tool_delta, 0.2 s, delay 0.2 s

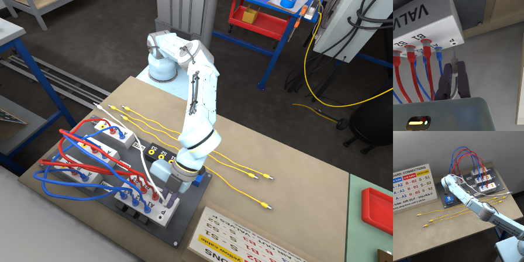R -21 544 143, -35 74 -57, 84 -3 -54, 12. Camera 665, 8 82 56, 100 -9 0

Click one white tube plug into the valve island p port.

R496500520500496497495
